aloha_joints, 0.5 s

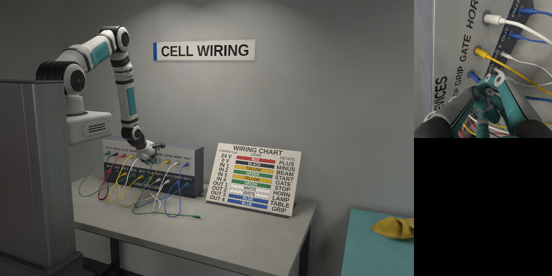R joints -9 59 111 12 -35 -147, 663 70 179, 70 0 -71, -57 59 -57, 15, tips 0 29 98, 6 -3 142, -7 -11 122, -4 4 142, -26 -8 109. Torso joints 953. Base. Camera -722 -874 643, 89 42 -20, 43 -90 1
[-0.162, 1.026, 1.939, 0.201, -0.606, -2.561, 0.10, 0.000, 0.029, 0.098, 0.006, -0.003, 0.142, -0.007, -0.011, 0.122, -0.004, 0.004, 0.142, -0.026, -0.008, 0.109, 0.953, 0.000, 0.000, 0.000]

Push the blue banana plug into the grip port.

[-0.165, 1.024, 1.949, 0.202, -0.618, -2.558, 0.11, 0.000, 0.028, 0.100, -0.004, 0.001, 0.134, -0.009, -0.013, 0.118, 0.004, -0.005, 0.134, -0.026, -0.008, 0.108, 0.953, 0.000, 0.000, 0.000]
